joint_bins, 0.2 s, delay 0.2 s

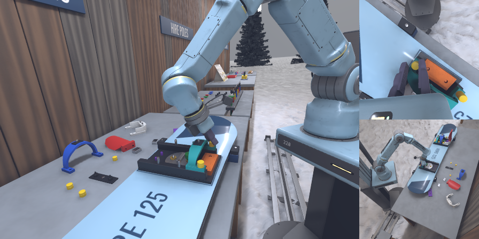R joints -7 43 -12 99 -18 80 -36, 498 -18 102, -49 -4 -87, -10 99 2, 23. Torso joints 569. Base. Camera 715 425 325, -25 -92 -30, -96 28 -7

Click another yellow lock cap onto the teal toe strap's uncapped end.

128 128 128 125 127 131 127 81 128 128 128 128
